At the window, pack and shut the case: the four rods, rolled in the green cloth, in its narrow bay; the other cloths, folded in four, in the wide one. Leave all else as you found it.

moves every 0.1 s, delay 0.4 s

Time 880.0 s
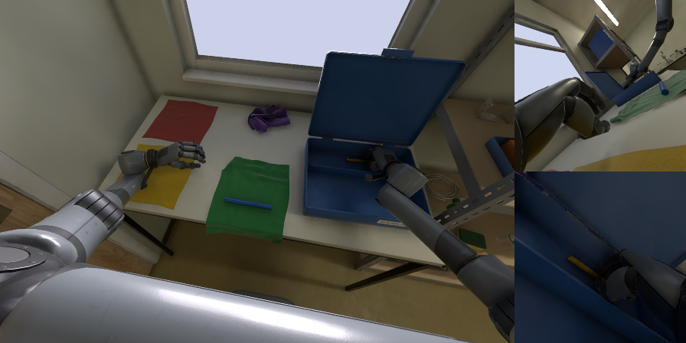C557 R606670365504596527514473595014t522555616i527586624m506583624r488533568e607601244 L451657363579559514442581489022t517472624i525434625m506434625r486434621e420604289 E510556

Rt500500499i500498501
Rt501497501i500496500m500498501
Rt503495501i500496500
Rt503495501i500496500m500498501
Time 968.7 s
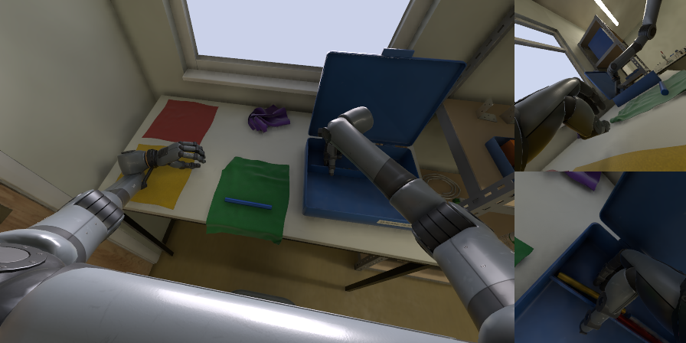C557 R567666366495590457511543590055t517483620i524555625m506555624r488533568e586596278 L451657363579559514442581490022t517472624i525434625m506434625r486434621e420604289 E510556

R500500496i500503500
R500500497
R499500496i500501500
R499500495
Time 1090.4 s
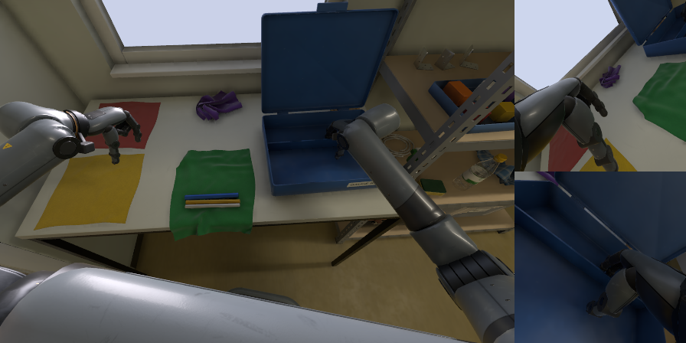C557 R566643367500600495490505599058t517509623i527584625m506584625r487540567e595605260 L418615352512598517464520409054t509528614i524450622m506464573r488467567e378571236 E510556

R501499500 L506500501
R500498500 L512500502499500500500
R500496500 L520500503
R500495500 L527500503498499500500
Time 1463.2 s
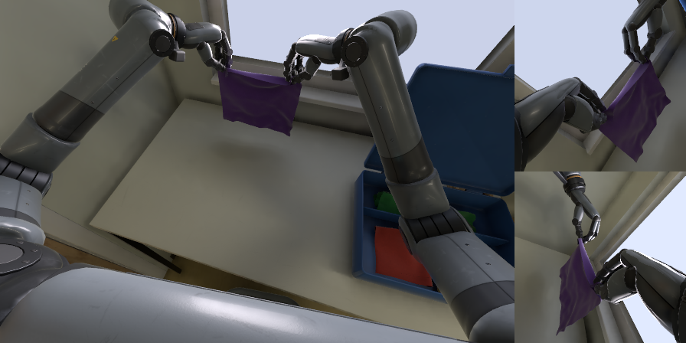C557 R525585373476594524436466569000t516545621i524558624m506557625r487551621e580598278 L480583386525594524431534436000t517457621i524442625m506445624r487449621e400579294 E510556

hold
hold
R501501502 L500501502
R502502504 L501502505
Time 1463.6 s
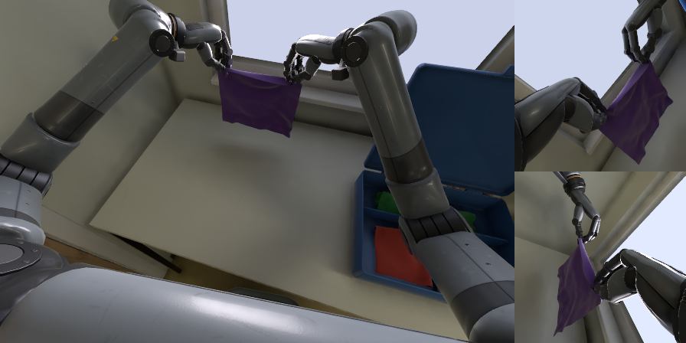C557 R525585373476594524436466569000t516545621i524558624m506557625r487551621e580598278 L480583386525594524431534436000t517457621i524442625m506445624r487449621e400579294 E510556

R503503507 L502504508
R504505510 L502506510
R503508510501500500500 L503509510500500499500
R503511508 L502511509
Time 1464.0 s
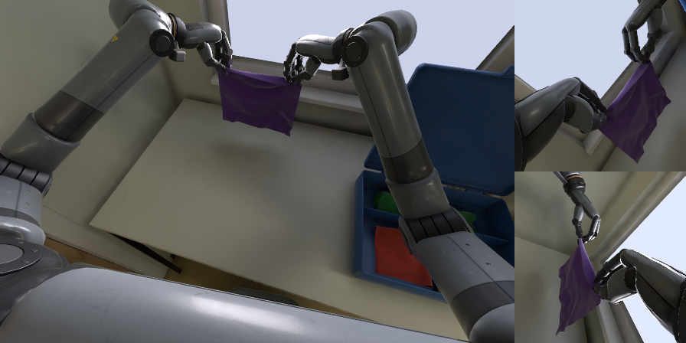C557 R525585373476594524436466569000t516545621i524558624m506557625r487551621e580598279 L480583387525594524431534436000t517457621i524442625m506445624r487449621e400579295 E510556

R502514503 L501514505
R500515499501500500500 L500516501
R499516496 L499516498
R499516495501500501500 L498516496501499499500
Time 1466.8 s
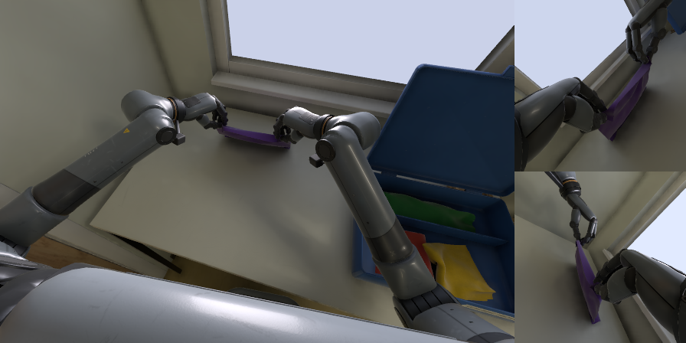C557 R520618354474592528439461569000t516545621i524558624m506557625r487551621e578618248 L474617368528592526433539436000t517457621i524442625m506445624r487449621e392592268 E510556

R496510488501501501500 L497511488
R497511488 L496511487
R497511487500501500500 L496510487501501499500
R497511488500502500500 L496511488
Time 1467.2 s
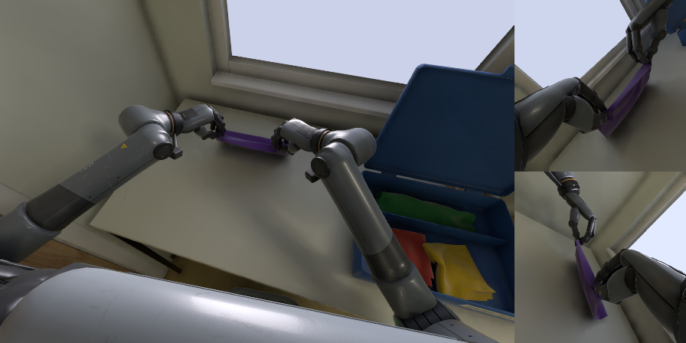C557 R518623348474592530440461569000t516545621i524558624m506557625r487551621e577620241 L472622362529592527434540437000t517457621i524442625m506445624r487449621e390593262 E510556

R497511488 L496511488
R497511487501501501500 L497511487
R497510487 L497510487501500499500
R497510487501501500500 L496510487
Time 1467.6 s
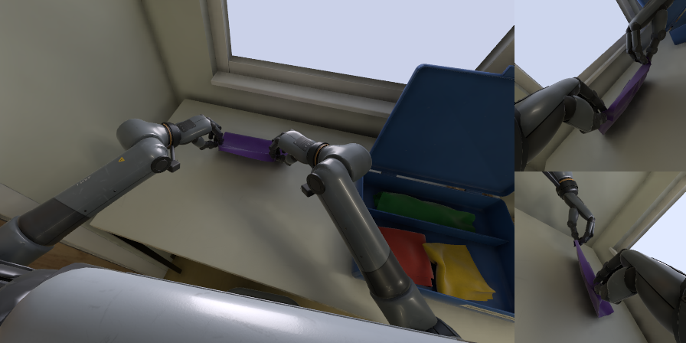C557 R516627343474591531441460570000t516545621i524558624m506557625r487551621e576622234 L471627357530591528434541437000t517457621i524442625m506445624r487449621e389593256 E510556

R496510488 L496510488
R496510488500501500500 L496510488
R497510487 L496510487
R497510487 L496510487
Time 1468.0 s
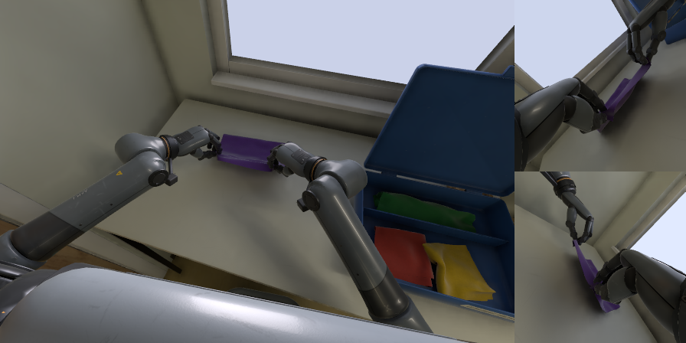C557 R515632337473591532443458571000t516545621i524558624m506557625r487551621e574623227 L470631351531591528434542438000t517457621i524442625m506445624r487449621e388593250 E510556

R497509486 L496509487
R496509486 L496509486
R496509487 L496509486
R496509487 L496509486
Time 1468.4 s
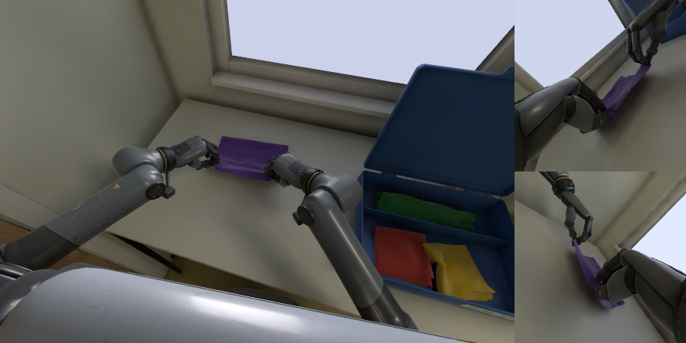C557 R513636332474591533444458571000t516545621i524558624m506557625r487551621e573623220 L468636346531591529434542438000t517457621i524442625m506445624r487449621e387592244 E510556

R497508488e495499486 L497507488
R497507489 L497506490
R498505492 L497505492
R499503495 L498504494
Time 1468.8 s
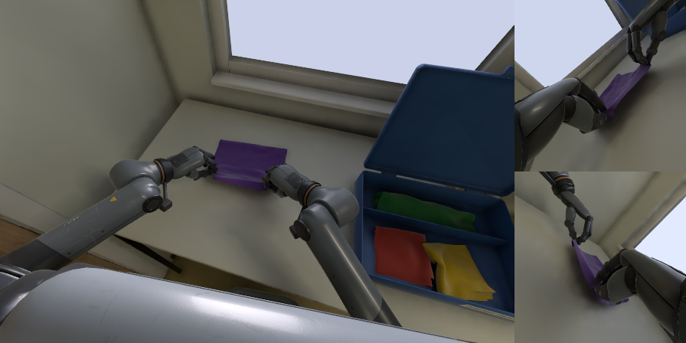C557 R511640326474591533444458571000t516545621i524558624m506557625r487551621e572622214 L466640340531591529434542438000t517457621i524442625m506445624r487449621e386591239 E510556

R500501497
R500500499
hold
hold
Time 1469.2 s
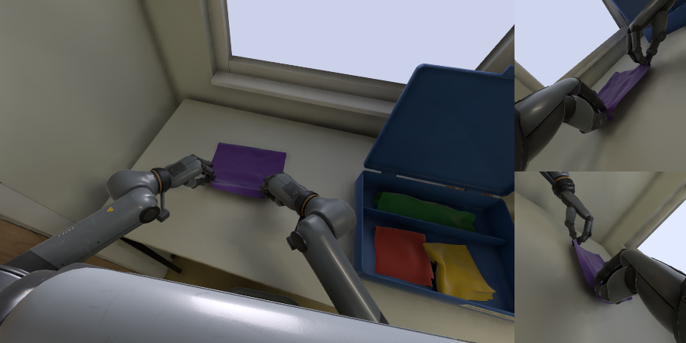C557 R510643322474591533444458571000t516545621i524558624m506557625r487551621e570622209 L465642336531591529434542438000t517457621i524442625m506445624r487449621e386590235 E510556

hold
R500500498 L499499498
R499500496 L498499496
R498499494 L498499494
R497498492 L497498492
R497499490 L497498490
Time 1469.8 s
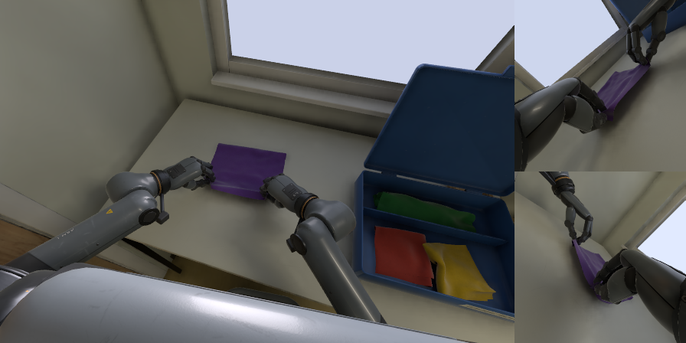C557 R510643321474591533444458571000t516545621i524558624m506557625r487551621e570622208 L465643335531591529434542438000t517457621i524442625m506445624r487449621e386589235 E510556

R497500489 L496499489
R497499488 L496499489
R496499488 L496499488
R496500488 L496500488
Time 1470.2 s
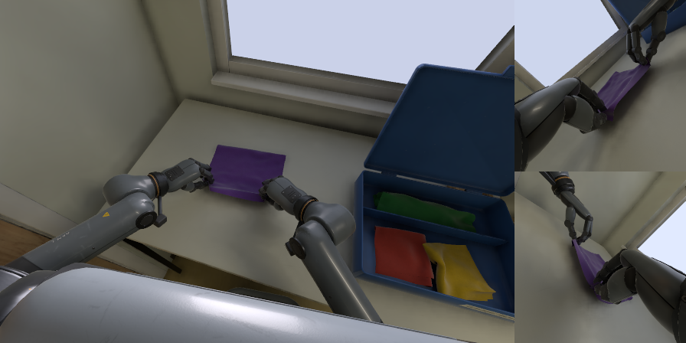C557 R509643319474591533444458571000t516545621i524558624m506557625r487551621e569621206 L464642333531591529434542438000t517457621i524442625m506445624r487449621e385587232 E510556

R497501488 L496500488
R497500489 L497500489
R497500489 L497500489
R497501488 L497500488
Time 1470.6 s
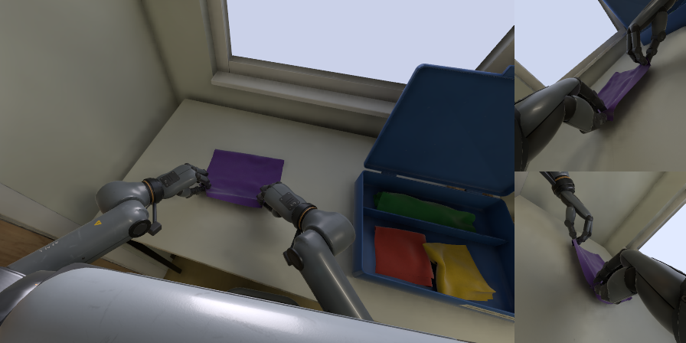C557 R507643314474591533444458571000t516545621i524558624m506557625r487551621e568620201 L462642328531591529434542438000t517457621i524442625m506445624r487449621e384584228 E510556

R497501488 L496501488
R497501488 L496501489
R497501489 L497501489
R497502490 L497501489
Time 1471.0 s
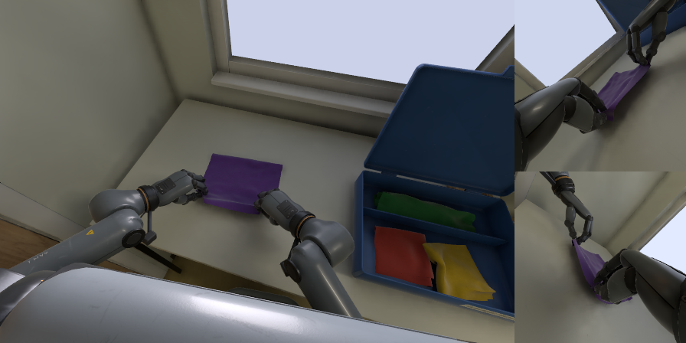C557 R506643309474591533444458571000t516545621i524558624m506557625r487551621e567618196 L461642323531591529434542438000t517457621i524442625m506445624r487449621e383580225 E510556

R498501491 L497502491
R498501493 L498501493
R498501495 L499501495
hold
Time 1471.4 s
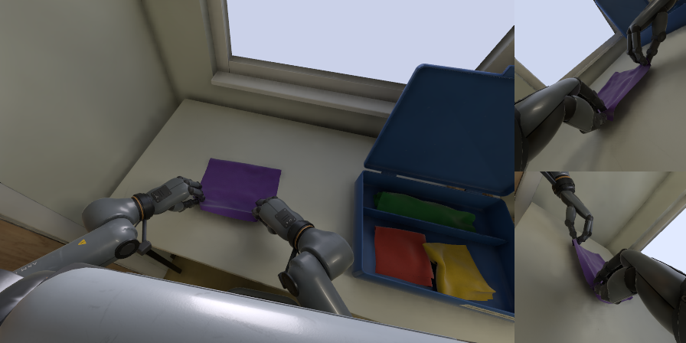C557 R504643304474591533444458571000t516545621i524558624m506557625r487551621e567616191 L459642318531591529434542438000t517457621i524442625m506445624r487449621e382576221 E510556

hold
hold
hold
Rt503509496i499492497m500496498r500504500 Lt501490496i499510496m500502499r500496500
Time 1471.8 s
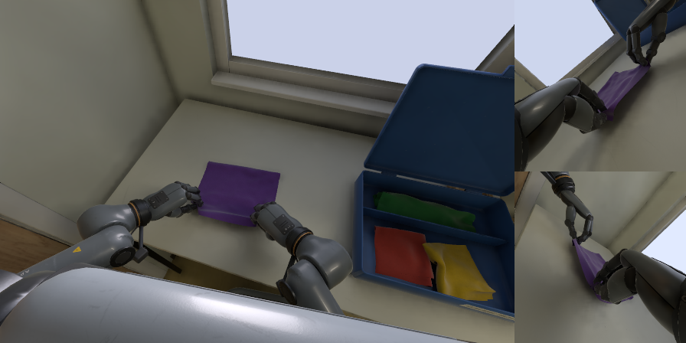C557 R503644301474591533444458571000t516545621i524558624m506557625r487551621e566615188 L458643315531591529434542438000t517457621i524442625m506445624r487449621e382573219 E510556

Rt501493500i500502499m500505499r499508500 Lt500505500i500499499m500494500r499492500
Rt501482502i501509500m500510500r499513500 Lt499516502i501491500m500488501r499484500
Rt501480503i501511501m500511500r499509500 Lt499519502i501489500m500488500
Ri501509501r499510500 Lr499491500
Rt500493501m500503500 Lt500506501i500496500m500497500r500496500
Rt500499500
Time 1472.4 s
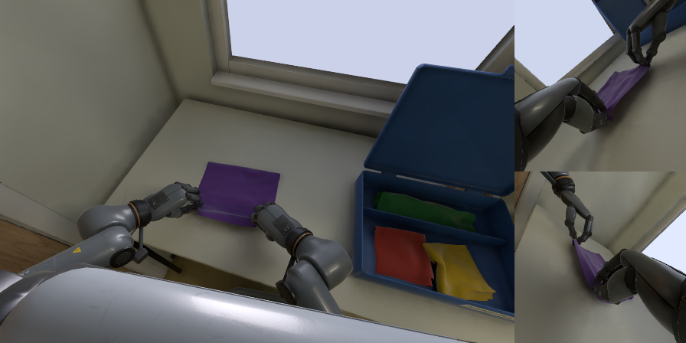C557 R503644300474591533444458571000t516545621i524558624m506557625r487553621e566615188 L458643314531591529434542438000t517457622i524442625m506444624r487447621e382573219 E510556

Li500501500
Ri500499500
hold
hold
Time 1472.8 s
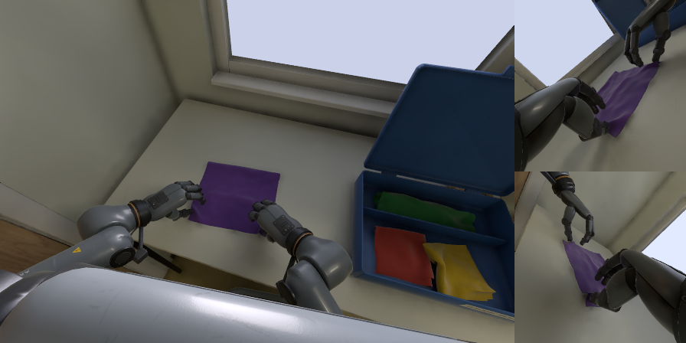C557 R503644300474591533444458571027t517525624i525568625m506569625r486567621e566615188 L458643315531591529434542438027t516475623i525431625m506432624r486433621e382573219 E510556

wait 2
Re508500503
Re525501511
Re537501518
Re540499522
Re538497524
R500500501e536495525
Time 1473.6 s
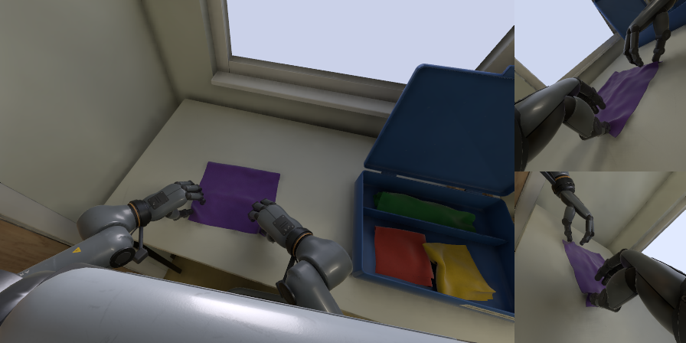C557 R503644300474591533444458571026t517526624i525568625m506569625r486568621e567615188 L458643314531591529434542438026t517475624i525432625m506431624r486432621e382573219 E510556

Re534494527
Rt500499500i500501500e533492528
R501498499t500496500i500504500m500504500r500504500e524492521 L500498500t500504500i500496500m500496500r500496500
R501496499500500501500e512495509 L499497499
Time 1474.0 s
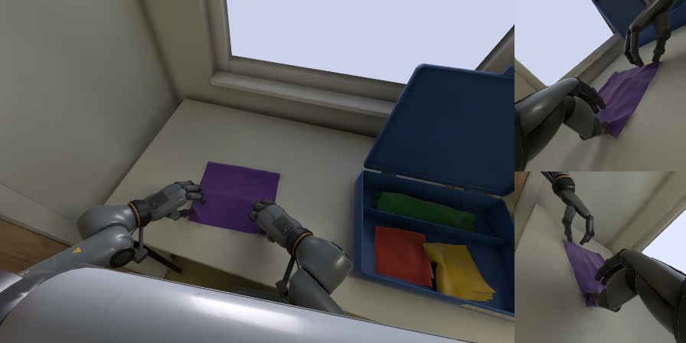C557 R503644300474591533444458572026t517526624i525568625m506569625r486568621e583614197 L458643314531591529434542438026t517475624i525432625m506431624r486432621e382573219 E510556

R500493498m500503500 L498494498m500497500
R501489497 L498491498501499500500
R502486497i500501500 L498489499
R502484499500502500500 L498487499
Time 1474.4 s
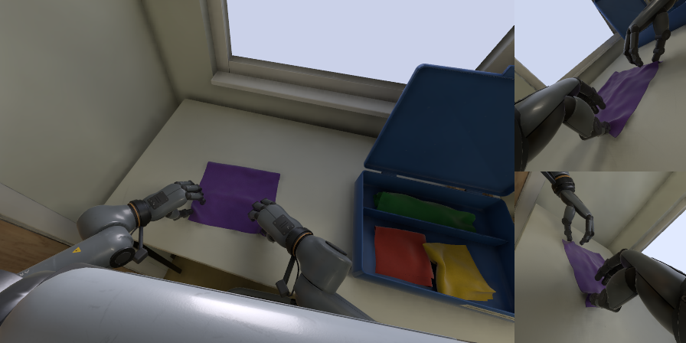C557 R504644300474591533444458571028t517525624i525569625m506569625r485569621e596611208 L458643314531591529434542438027t517475624i525432625m506431624r485431621e382573219 E510556

R502483501498505499500 L497486502499498501500e498491499
R502484503496508498500 L497486504497496502500e496490502
R501486504496510497500 L498487504496495503500e495489508
R501488505496510497500 L500487505496494503500e495491509
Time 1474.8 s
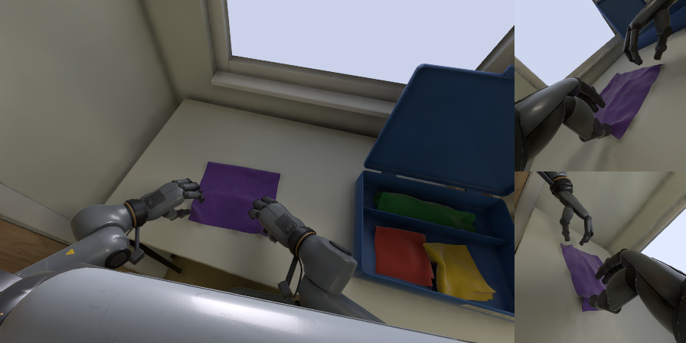C557 R504639299474591533444458572033t517522624i526572625m506572625r485572621e598610209 L457639314531590530435543438034t517478624i526428625m506428624r485428621e382571217 E510556

R502490505495510497500 L500488507496493503500e495492511
R502491505495511498500 L500489508496493504500e493488516
R501493505496510498500 L499491507496493504500e492482521
R500496505496509498500 L499493507496494503500e492480523
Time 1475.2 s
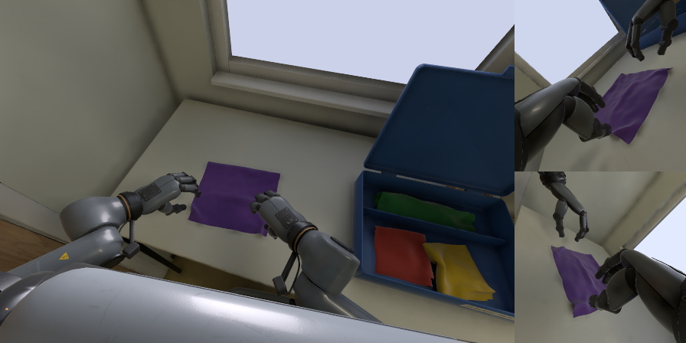C557 R505633300478592532450461578034t517522624i526572625m506572625r485572621e594613209 L456634315528592528436539434034t517478624i526428625m506428624r485428621e380566219 E510556

R500496505497507498500e488507511 L500494506497495502500e494482521
R500497503498505498500e496503512 L501495505498496501500e496486516
R501498502499503499500 L501497502499498501500e498491509
Le499496502
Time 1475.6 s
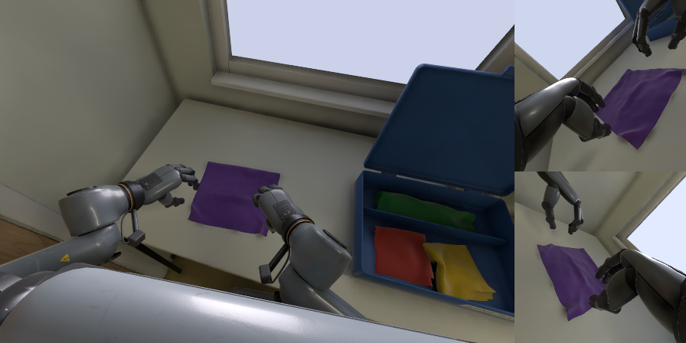C557 R506629302487595527463470588034t517522624i526572625m506572625r485572621e585618211 L456629318518595524442530425034t517478624i526428625m506428624r485428621e377560226 E510556

hold
L500500500
hold
Lt500499500m500501500
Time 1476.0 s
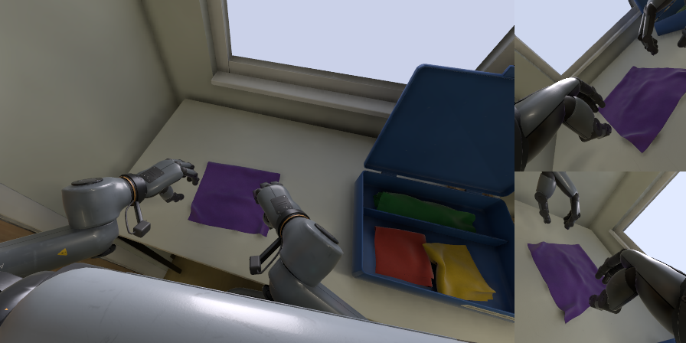C557 R506628304491596525470473592034t517522624i526572625m506572625r485572621e582620215 L456627319515597522445526421034t517478624i526428625m506428624r485428621e375554232 E510556

R500500501499501500500t500496500i500503500m500503500r500504500 L500500501500499500500t500504500i500496500m500497500r500496500
R500500503499502500500 L501500503499498501500
R501500506498505499500m500503500 L502501506497497501500e498494518
R502500509497507499500r500501500 L503501509496495502500e497490526
